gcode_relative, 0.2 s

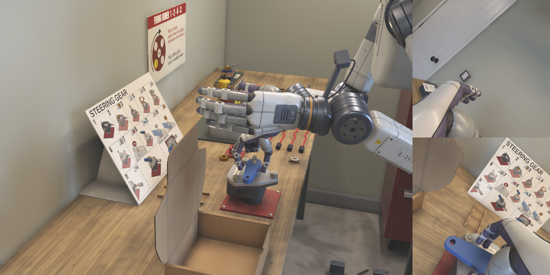R 407 93 129, 0 4 -100, 100 -3 0, 47, tips 15 16 124, 24 77 125, 7 78 125, -10 41 60, -22 40 55. L 400 467 458, 91 -40 3, -40 -91 -9, 96, tips 15 12 123, 21 -106 124, 4 -106 125, -13 -107 122, -28 -104 102. Base. Camera 199 1282 725, 25 -88 -39, -96 -29 2

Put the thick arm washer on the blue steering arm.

T1 G91 G1 X0.0 Y0.1 Z14.1 A0.0 B0.0 C0.0 S46.6
T1 M100 (ring) 0.0 1.5 3.8
T1 M100 (little) 0.0 1.4 -0.4
